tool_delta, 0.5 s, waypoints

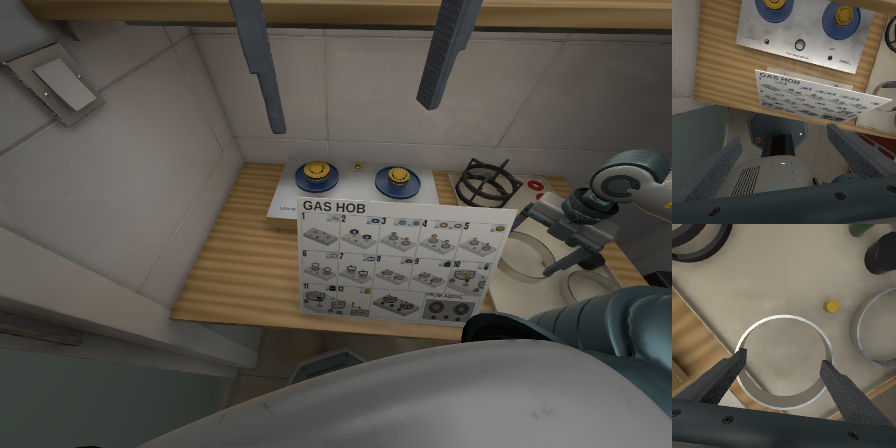R 482 509 284, 0 100 0, 65 0 -76, 110. L 18 90 199, 1 100 0, 96 -1 27, 128. Base. Camera 586, 0 80 60, 100 0 0

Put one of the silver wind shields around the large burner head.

R535368464500500500502 L501500501 B500500500
